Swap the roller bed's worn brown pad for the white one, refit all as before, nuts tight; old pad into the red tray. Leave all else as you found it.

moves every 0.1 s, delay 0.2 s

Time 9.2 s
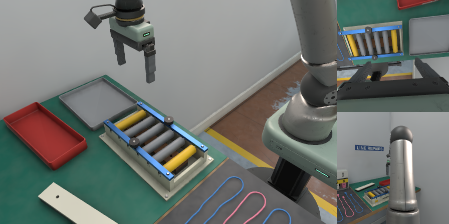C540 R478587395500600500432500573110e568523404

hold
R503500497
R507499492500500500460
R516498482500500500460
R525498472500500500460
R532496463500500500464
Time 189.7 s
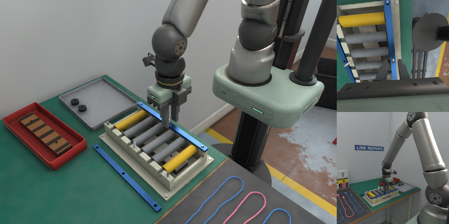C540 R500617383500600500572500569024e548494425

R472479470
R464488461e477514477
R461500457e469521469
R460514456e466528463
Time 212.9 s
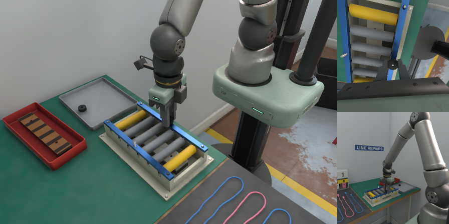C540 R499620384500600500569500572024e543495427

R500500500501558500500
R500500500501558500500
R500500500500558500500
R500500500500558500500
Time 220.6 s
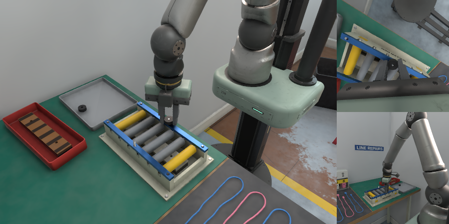C540 R499620384500600500591500459024e548495421

hold
R500500500500501500500
hold
R500500500500500500510
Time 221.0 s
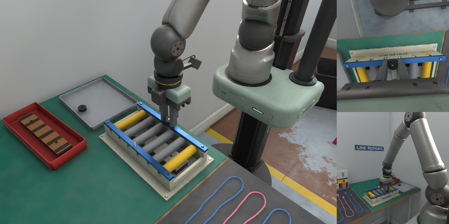C540 R499620384500600500569500427024e549495420

R500500500500500500508
hold
hold
R500500500500494500500
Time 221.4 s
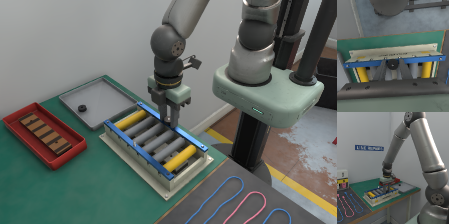C540 R499620384500600500569500427032e549495420

R500500500500473500500e494499506
R500500500500452500500
R500500501500443500500
R500500500500442500500
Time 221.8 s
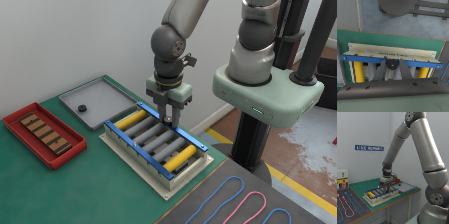C540 R499620384500600500591500460032e547495422

R500500500500442500500
R500500500500442500500
R500500500501442500500
R500500500501442499500
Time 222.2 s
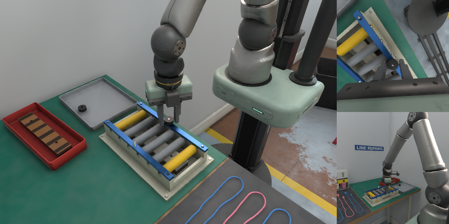C540 R499620384500600500589500547032e545495425

R500500500500442499500
R500500500500442500500
R500500500500442500500
R500500500500442499500e490501509
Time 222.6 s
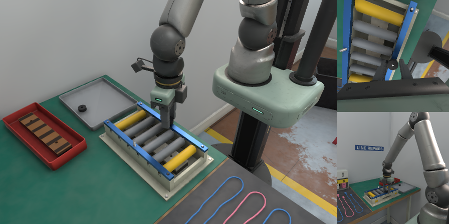C540 R499620384500600500519500598032e542495428

R500500500500442499500
R500500500500442500500
R500500500500442500500
R500500500500442500500
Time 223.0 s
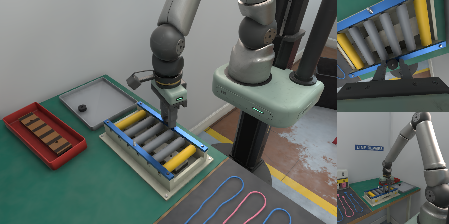C540 R499620384500600500435500576032e538495432

R500500500500442500500
R500500500500442500500
R500501500500442500500
R500501500500442500500e487504512
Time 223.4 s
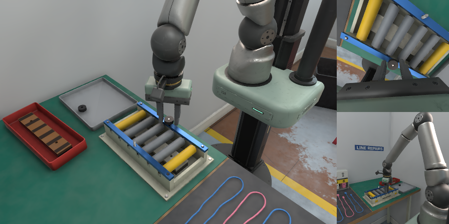C540 R499620384500600500401500485032e535496435

R500500501500442500500
R500499501500442500500
R501500499500442500500
R500500500500442500500
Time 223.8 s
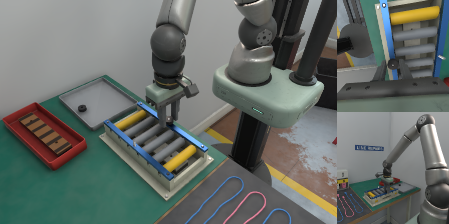C540 R499620384500600500440500420032e530497440

R499500500500442500500
R500500500500442500500
R500501500501442500500
R500500500500448500500e479512516
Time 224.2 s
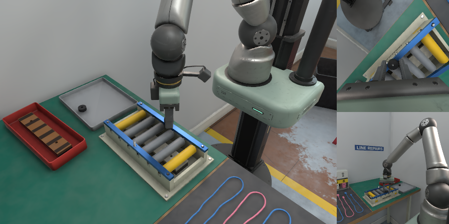C540 R499620384500600500526500403032e523500446

R500500500500469499500
R500500500500490500468
R500500499500499500500
hold
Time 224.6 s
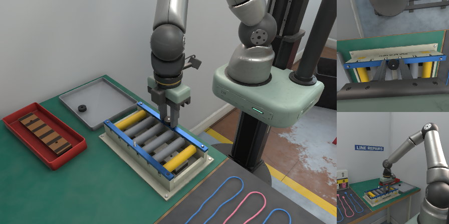C540 R499620384500600500569500428024e518504451

hold
R500500500500506500500
R500500500500528500500
R500500500500549500500
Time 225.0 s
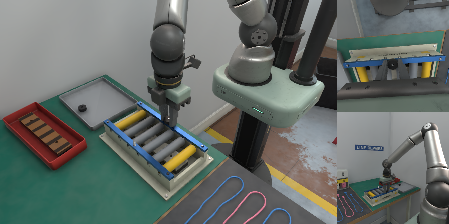C540 R499620384500600500567500425024e518503450

R500500500500557500500
R500500500500558500500
R500500500500558500500
R500500500500557501500
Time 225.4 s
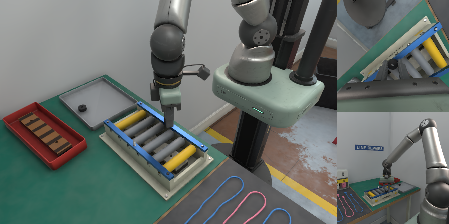C540 R499621384500600500491500400024e525499444

R500500500500558501500
R500500500500558500500
R500500500500558500500
R500500500500558500500
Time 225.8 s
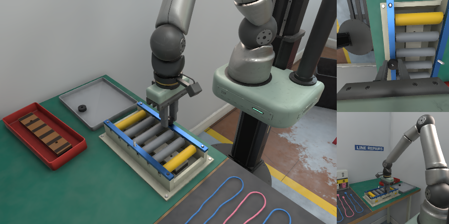C540 R499621384500600500417500445024e532497438

R500500500500558500500
R500500500501558500500
R500500500501558500500
R500500500500558500500
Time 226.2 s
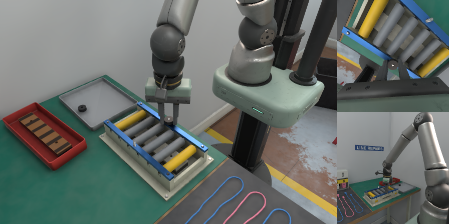C540 R499621384500600500405500531024e536496433

R500500500500558500500
R500500500501558500500
R500500500501558500500
R500500500500558500500e505500495
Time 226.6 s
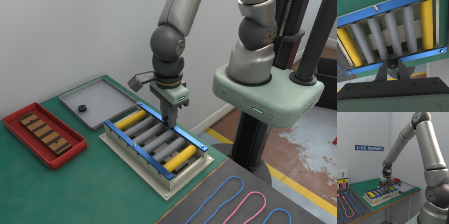C540 R499621384500600500465500594024e540495430

R500500500501558501500
R500500500501558500500
R500500500500558500500
R500500500500558500500
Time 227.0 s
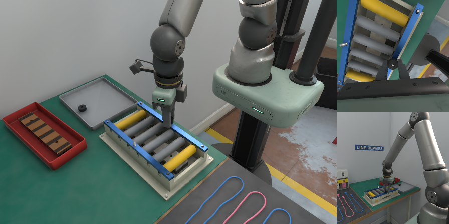C540 R499621384500600500551500586024e543495427

R500500500500559500500
R500500500500559500500
R500500500500558500500
R500500500501555500500
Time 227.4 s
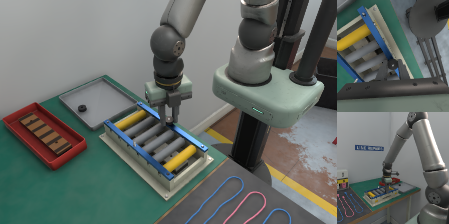C540 R499621384500600500599500513024e546495423

R500500500501545500500
R500500500500535500500
R500500500500531500500
R500500500500530500500
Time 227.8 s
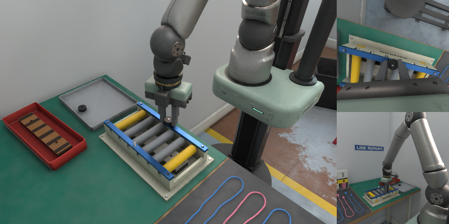C540 R499621384500600500585500447024e548495421

R500500500500527500500e513502486
R500501501500524500500e522505476
R501501501501525500500e528509468
R501501501501528500500e533515460
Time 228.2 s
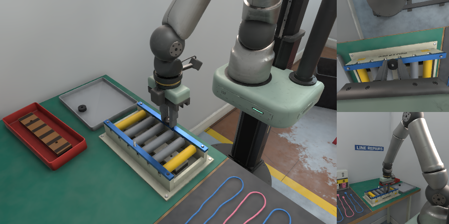C540 R499621384500600500558499419024e553496415

R500501500501526501500e534518459
R499500500501515501500e521513474
R499501500500506500500
R499501500500502500500
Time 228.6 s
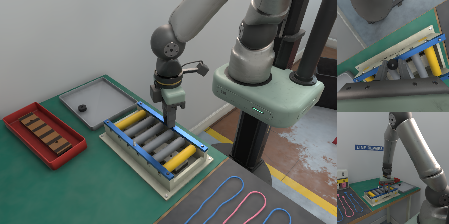C540 R500621384500600500530500405026e565502401

hold
R499501500500501500510
R499501500500501500508
hold
